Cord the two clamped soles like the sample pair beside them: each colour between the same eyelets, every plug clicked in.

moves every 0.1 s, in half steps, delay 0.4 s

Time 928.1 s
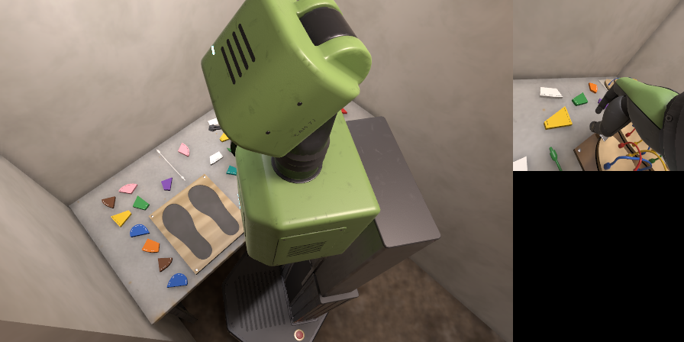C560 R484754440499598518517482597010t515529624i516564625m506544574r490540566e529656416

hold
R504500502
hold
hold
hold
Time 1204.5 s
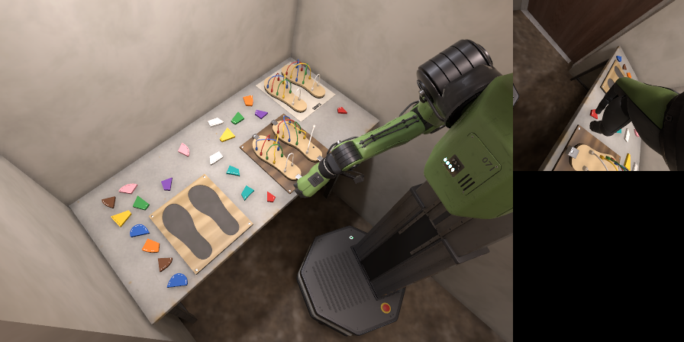C560 R548744370490591539425519436009t515530624i515563625m506544574r490540566e634685401

R542514572521472497500
R537514572522472495500
R533514571520472494500
R532512570520470494500
R530514569520470494500
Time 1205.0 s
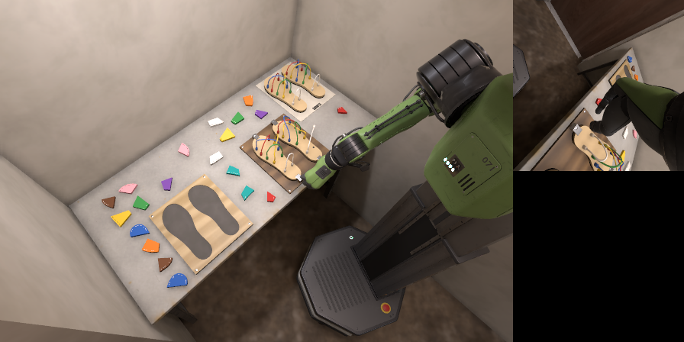C560 R556746385482585550439530427009t515530624i515563625m506544574r490540566e637675416

R525514569519470493500
R523516570519470493500
R520516571519470493500
R518516570519470493500
R517518574519470491500
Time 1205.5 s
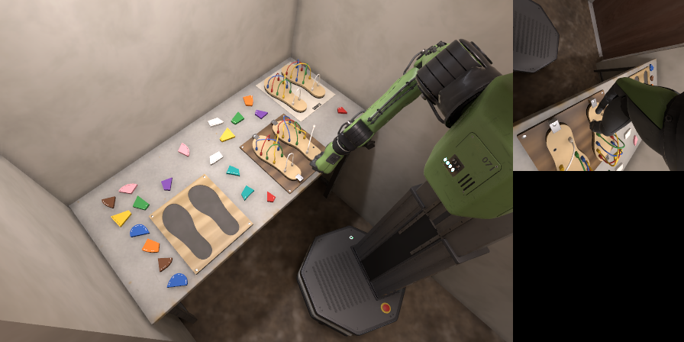C560 R564750404472576559462547421009t515530624i515563625m506544574r490540566e633660431

R516518576521472492500
R511518576520472494500
R513520577519470493500
R513522577519470493500
R516522571519472493500
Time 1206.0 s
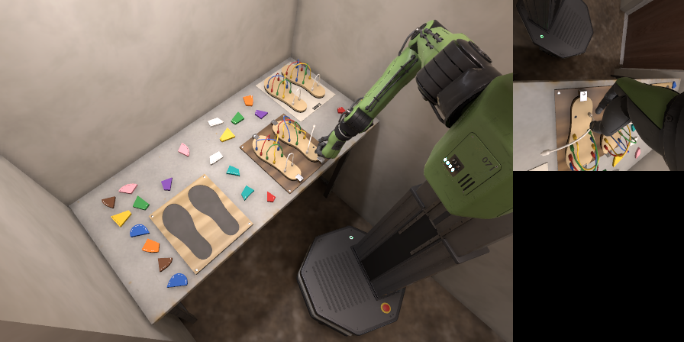C560 R568754424460567562488563423009t515530624i515563625m506544574r490540566e627651440

R517520563518476495500
R514516546513482495500
R509512528508488497500
R506506516505494498500
R503504508
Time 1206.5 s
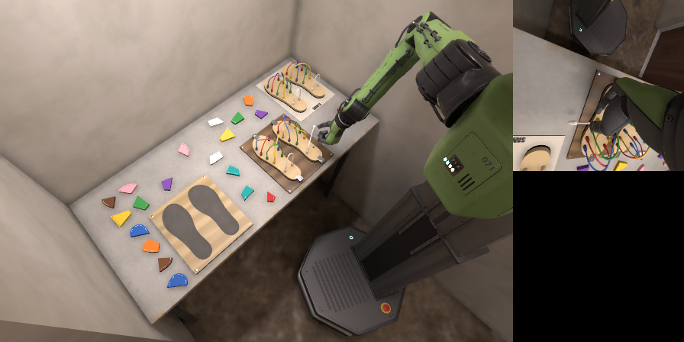C560 R572759443447560560510575435009t515530624i515563625m506544574r490540566e625648442

hold
R500500500500500500500
hold
hold
R497504501502498501500t500503499i500497499
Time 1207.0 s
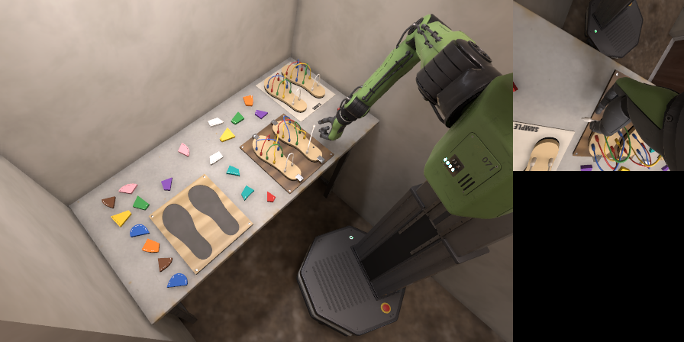C560 R573761448444557560515578439009t515530624i515563625m506544574r490540566e626649441

R494510504501498503500t500508498i501493498m500500498r500500498
R494512504501498503500t500502500i500498500m500499500r499500500
R495510502501498503500t500504499i500496499m500500499r500500499
R495506502t501506498i501494498m500500497r500500497
Rt500498501i500502501m500500501r500500501
Rm500500502r500500502
Ri499506502m500500502
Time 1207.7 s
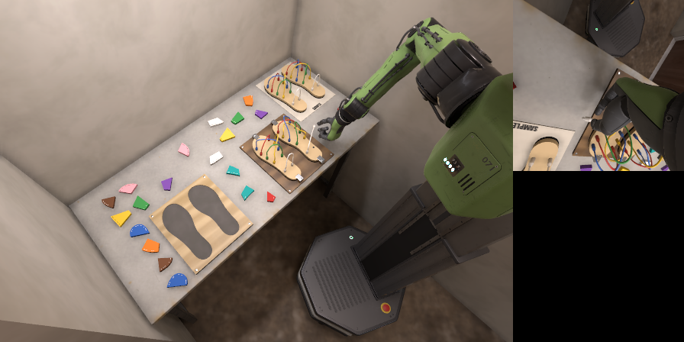C560 R572763449442556560515579440002t515534624i516559625m506543573r490540565e627652439

Rm500500501
hold
R500502500
R496504500502500501500
R490508502501500503500t500501500
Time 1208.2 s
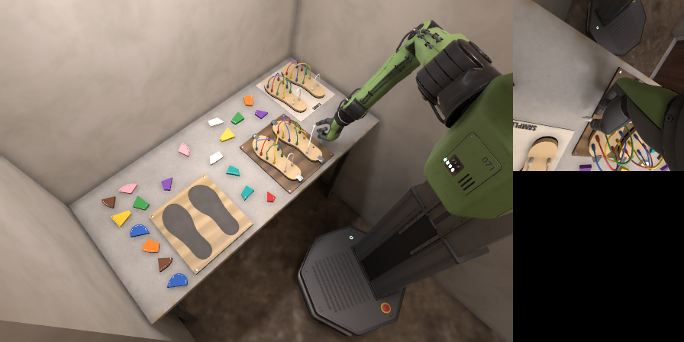C560 R571764449442556559515579440005t515532625i516561626m506543574r490540566e627652439

R487510505501500503500
R489510506501500503500
R491508505501500503500
R493506506
hold
hold
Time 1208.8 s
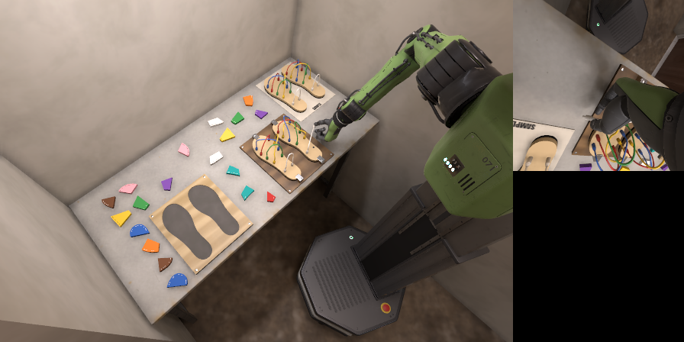C560 R569766450441554560513580441004t515533625i516561626m506543574r490540566e626656438

R500500500500500500500t499505500i500496500
Rt500506500i501495500
Ri501495500
Rt500506500i500494500
Rt500505500i500495500
Rt500507499i501494499
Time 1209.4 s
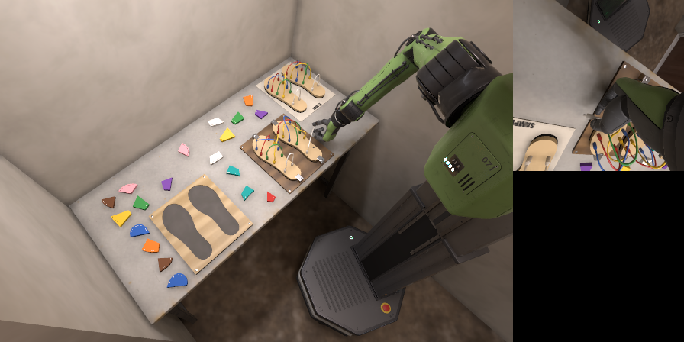C560 R568766451440553560512580441001t515535625i516560626m506543574r490540566e626657437

Rt500507499i500498499
Rt500507498i501492498m500500499r500500499
Rt500507497m500500497r500500497
hold
Rt500508497i501491497m500500497r500500497
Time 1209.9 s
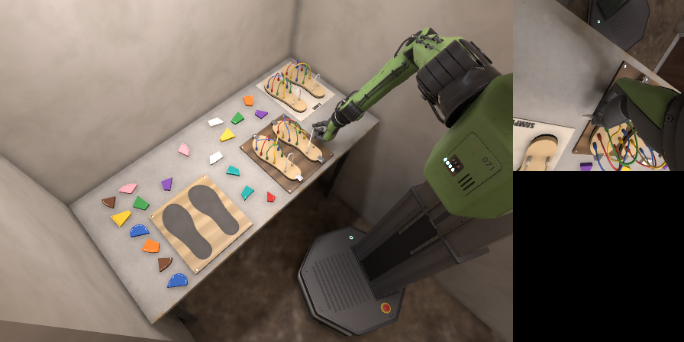C560 R568766451440553560512580441000t515540626i516555626m506543574r490540566e626657437

Rm500500497r500500497
Ri501493498r500501498
Rm500500498r500501498
hold
hold
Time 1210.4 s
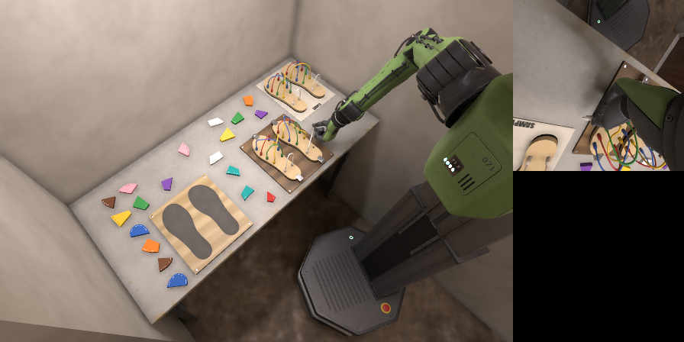C560 R568766451440553560512580441000t515538625i516554626m506543571r490540563e626657437

Rt500506498i501496499m500500501r500500501
Rt500499499i500503500m500500504r500499504
Rt500495499i499507499m500500506r500499505
Rt500494499i499508499r500499504
Ri499508498
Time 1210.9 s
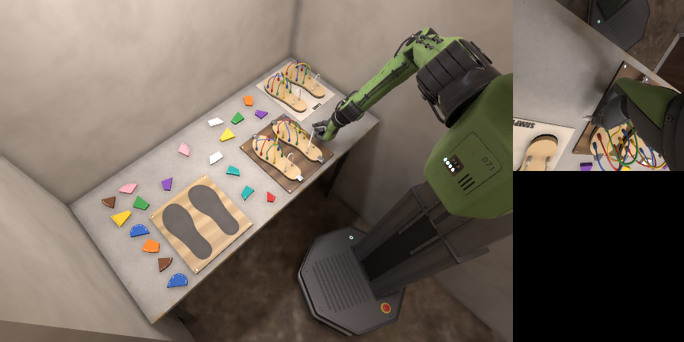C560 R568766451440553560512580441000t515538625i516553626m506543568r490541560e626657437

Rt500498500i500504500r500500501
hold
hold
hold
hold
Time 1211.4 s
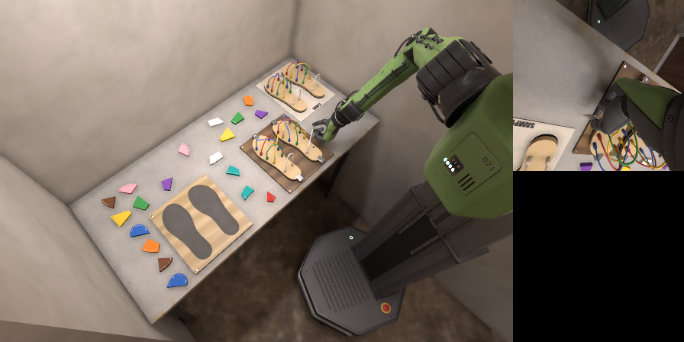C560 R568766451440553560512580441005t515533624i516561625m506544574r490540566e626657437

hold
hold
hold
hold
R498502499
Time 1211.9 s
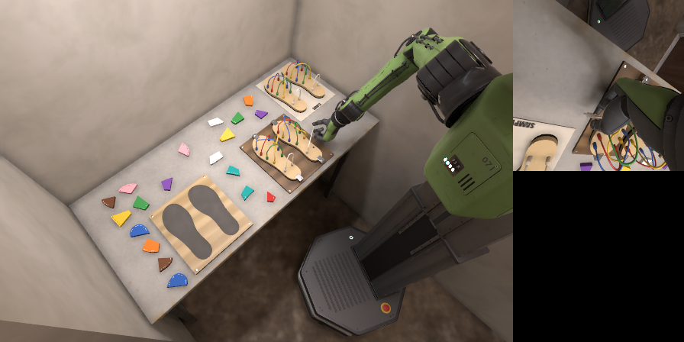C560 R568766451440553560512580441005t515533624i516561626m506544574r490540566e626657437

R496504498t500505500i500496500
Rt500506500i500495500
R498500499500500500500i500494500
Rt500505500i501494500
Rt500505500i501494500
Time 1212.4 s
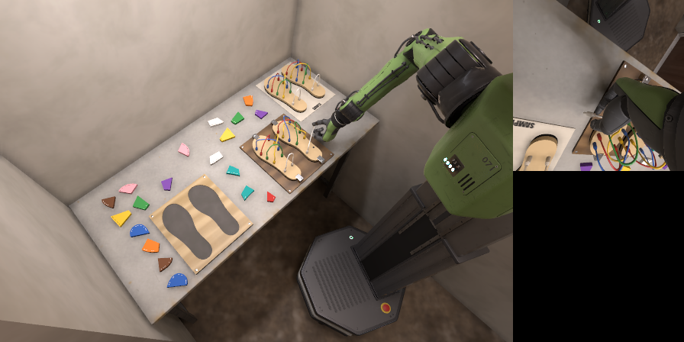C560 R568767451440553560512580442004t515533624i516561626m506544574r490540566e626657437

Rt500505500i501494499
Rt500507499i501493498
Rt500508499i501493498
Rt500505498i501494498
Rt500509496i501489496m500500498r500500498
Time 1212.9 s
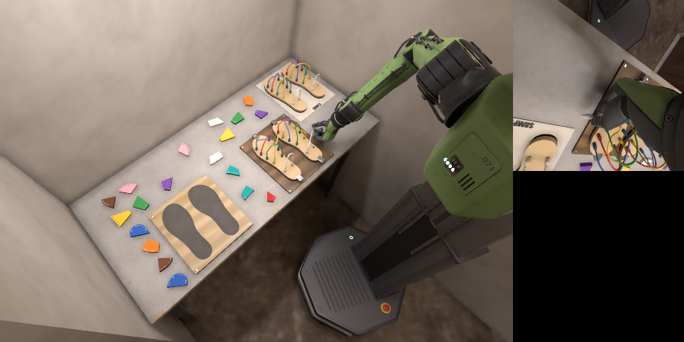C560 R568767451440553560512580442000t515539625i516554626m506543574r490540566e626657436

Rt501513495i503484495m500500497r500500497
Rm500500497
Rt500513496i502487496m500500497r500500497
Rt499510497i500492497m500500497r500500497
Rt499509497m500500497
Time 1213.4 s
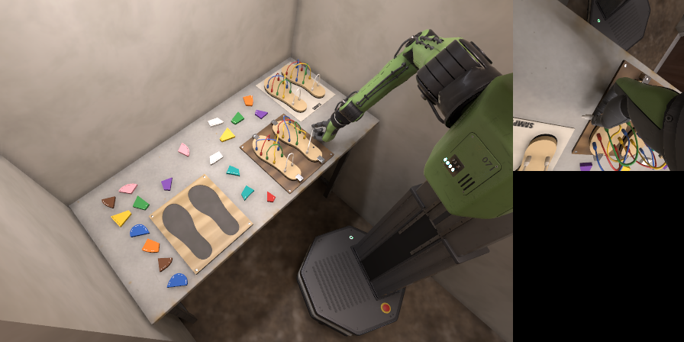C560 R568767451440553560512580442000t515539625i516554626m506544573r490540564e626657436

Ri501493498m500500497r500501498
hold
hold
hold
hold
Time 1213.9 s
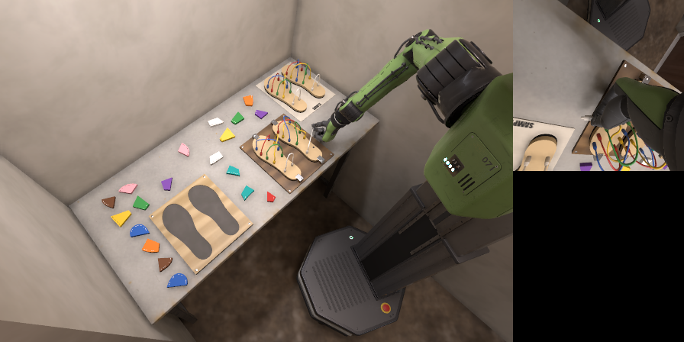C560 R568767451440553560512580442000t516538626i517552626m506544568r490540560e626657436

hold
Rm500500501
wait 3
R501494498492502503500
R499488497484502506500
R499484497476502509500
R500484496469502510500
R502486490465504508500
R501486487465504508500
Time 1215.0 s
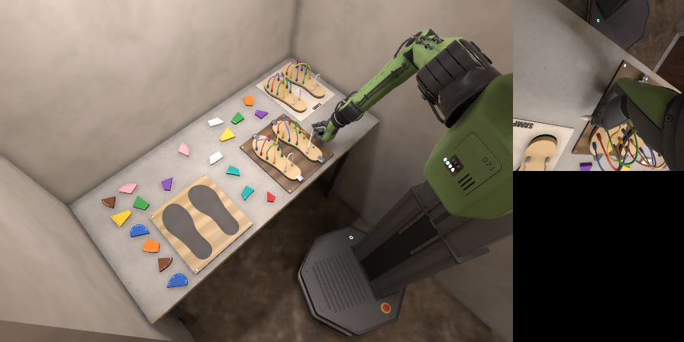C560 R568766450440554559510578438000t516538625i517553626m506544568r490541560e626655438

R501488487465504508500
R501490487465504508500
R501490487467506509500
R500490487467506509500
R500490485466506511500
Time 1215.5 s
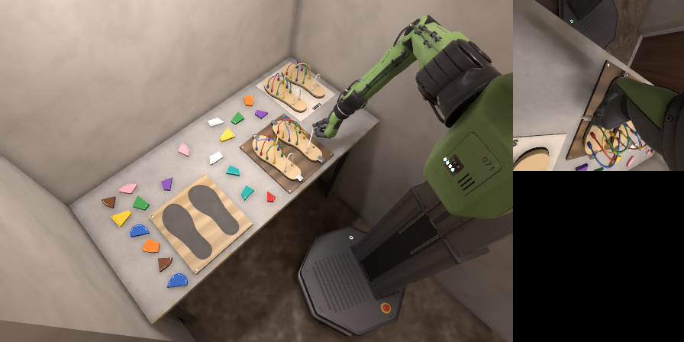C560 R567763447437564543503557418000t516538625i517553626m506544568r490541560e623649442

R501490483467506514500
R500490480467506514500
R501490478469506514500
R501492474469506514500
R501492470469506514500
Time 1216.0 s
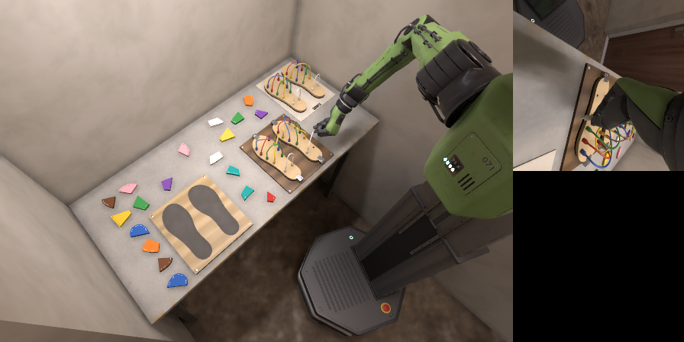C560 R568760443433570525494529405000t516538625i517553626m506544568r490541560e624652440

R499490464468506516500
R499492464469508514500
R498504471477510511500
R498516479486512507500
R499520488492510503500
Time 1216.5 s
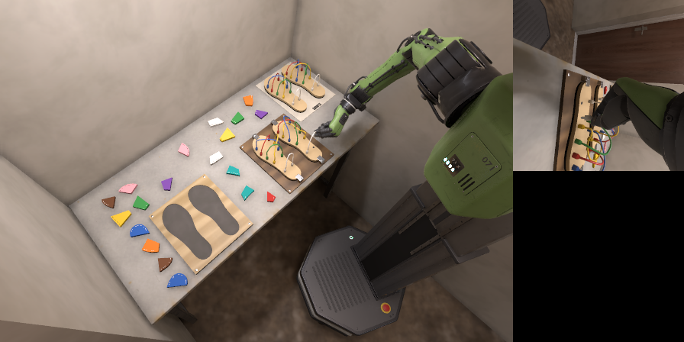C560 R568758436425565509487499401000t516538625i517553626m506544568r490541560e626660435

R498516495497508501500
R498510499
R500506500501502498500
hold
hold
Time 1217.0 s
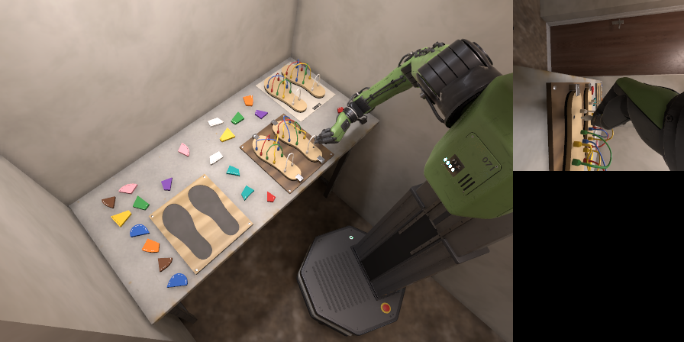C560 R567760430421561506479482404000t516538625i517553626m506544568r490541560e627668428

hold
R500504500499504497500
R500510500496506494500
R501510498498506495500
R500508500
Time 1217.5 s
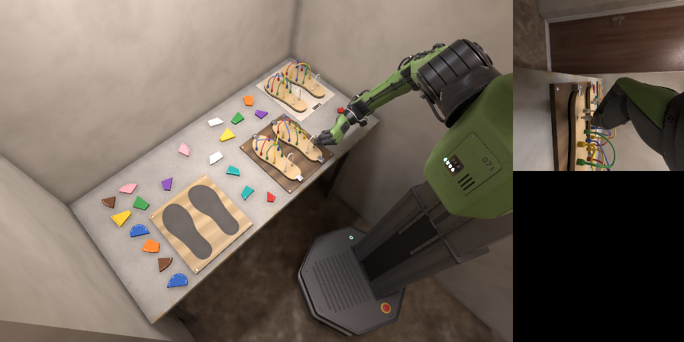C560 R567761430421561508477483404000t516538625i517553626m506544568r490541560e627669428

R500506500500502500500
R500504500
R500504500500502500500t500510497
R500502500t500511497i501491497m500500499
Rt500512497i501490497m500501498r500501499
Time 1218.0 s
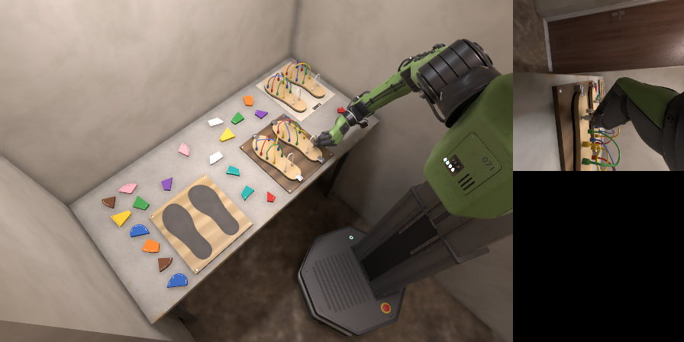C560 R567763430423564510473482405000t516538625i517553626m506544568r490541560e627670427

hold
R500500500499500497500
R497500501498502486500
R497498503496506471500
R495496502494510464500
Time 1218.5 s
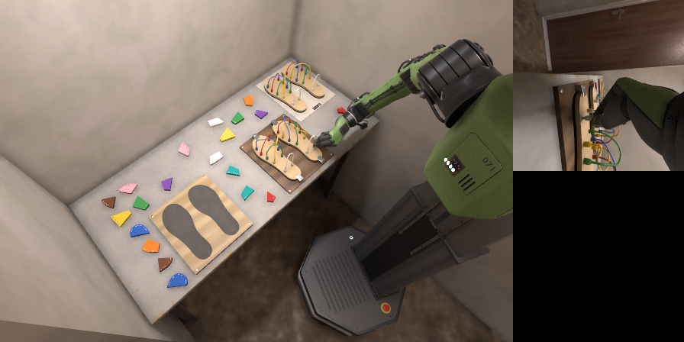C560 R567764430423563510472482406000t515539626i516553626m506544567r490542559e626670426

R496496500492512465500
R496498500491516467500
R496498500491518467500m500499501
R496498500492522470500
R496500500491524472500
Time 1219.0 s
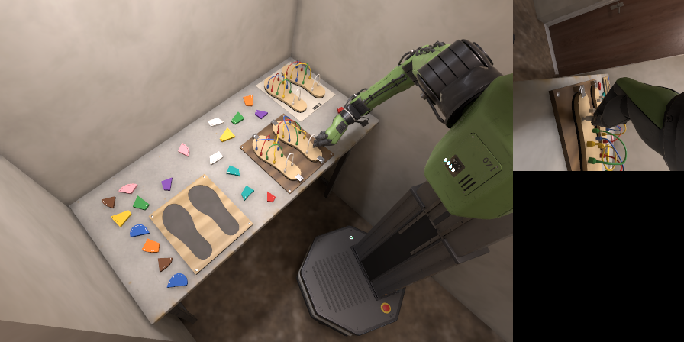C560 R567764430438577511464484408000t515539626i516553626m506545566r490542559e627662433

R497500503490526473500
R497500503489526475500
R498500504489528477500
R498500504488530479500
R498500504487530481500
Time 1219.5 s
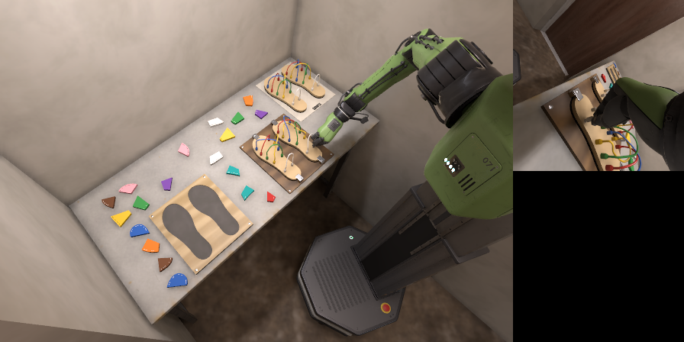C560 R566764430463592513445489417000t515539626i516553626m506544567r490542559e625656438

R498500504488528483500
R500502504494520489500
R501504503
hold
hold
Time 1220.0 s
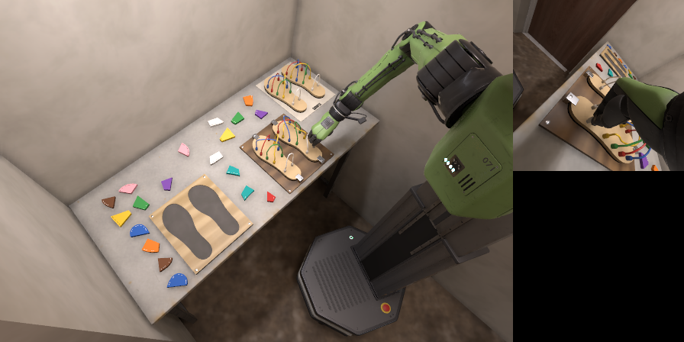C560 R566764430483598509424493435000t515539626i516553626m506544567r490542559e622653440

hold
R506504505
R507504508
hold
hold
